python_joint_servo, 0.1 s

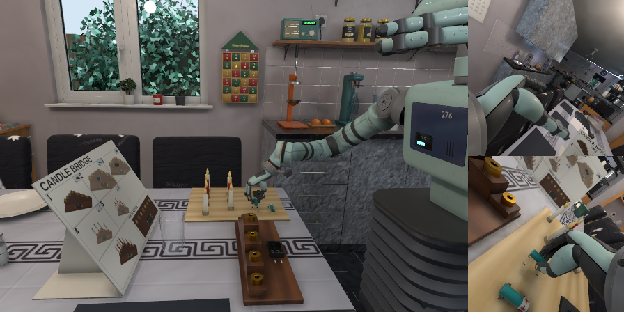R joints 26 50 -27 108 52 -80 64, 508 -278 45, 0 0 -100, 100 1 0, 9, tips 13 28 104, 19 50 105, 5 50 105. L joints 14 77 34 138 69 -85 156, 457 356 504, 85 -51 -15, -52 -85 -4, 81, tips 13 10 103, 18 -89 104, 3 -89 105. Torso joints 233. Base. Camera 637 672 464, -5 -96 -26, -100 5 2
right.servo_j([0.449, 0.878, -0.467, 1.888, 0.905, -1.396, 1.124])
right.gripper.move(0.009)
right.move_thumb(0.013, 0.028, 0.104)
right.move_index(0.019, 0.050, 0.105)
right.move_middle(0.005, 0.050, 0.105)
left.servo_j([0.248, 1.336, 0.596, 2.408, 1.198, -1.482, 2.730])
left.gripper.move(0.081)
left.move_thumb(0.013, 0.010, 0.103)
left.move_index(0.018, -0.089, 0.104)
left.move_middle(0.003, -0.089, 0.105)
torso.move(0.233)
base.move(0.000, 0.000, 0.000)

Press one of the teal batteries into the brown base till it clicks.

right.servo_j([0.449, 0.878, -0.448, 1.979, 0.879, -1.450, 1.190])
right.gripper.move(0.000)
right.move_thumb(0.014, 0.043, 0.099)
right.move_index(0.018, 0.042, 0.102)
right.move_middle(0.005, 0.042, 0.101)
left.servo_j([0.247, 1.336, 0.598, 2.409, 1.198, -1.482, 2.730])
